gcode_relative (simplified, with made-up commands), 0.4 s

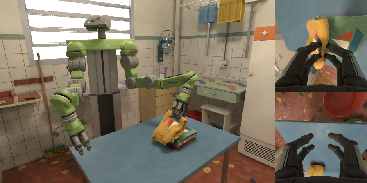R 654 -195 140, 6 24 -97, -93 -33 -14, 40, tips 18 -28 147, 18 28 146, -18 28 147, -18 -28 147. L 539 372 169, 15 -42 -89, -28 85 -45, 2, tips 18 16 145, 18 -2 146, -18 -1 145, -18 15 144. Base. Camera 1404 -149 599, -92 28 -26, 30 95 -2

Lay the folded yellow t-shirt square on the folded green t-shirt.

T1 G91 G1 X0.0 Y0.3 Z0.0 A0.0 B0.0 C0.0 S39.6
T2 G91 G1 X-8.4 Y24.6 Z-19.1 A-2.9 B-1.0 C0.3 S0.1
